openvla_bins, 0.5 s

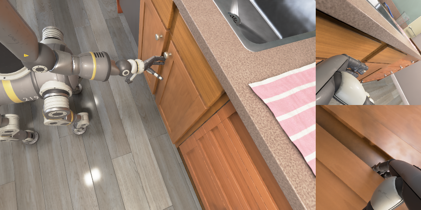R 27 -164 893, 91 38 18, 22 -80 56, 81, tips 13 -11 103, 18 100 99, 3 102 101, -10 100 98, -23 90 84. L -126 -471 687, -6 96 -29, -90 -17 -40, 81, tips 13 10 103, 18 -89 104, 3 -89 105, -11 -90 102, -24 -88 86. Camera 1299, 12 -41 -91

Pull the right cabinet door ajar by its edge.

125 130 127 128 128 128 253 128 128 128 127 121 129 128 118 127 128 120 129 128 125 129 128 128 128 128 128 128 255 128 128 128 128 128 128 128 128 128 128 128 128 128 128 128
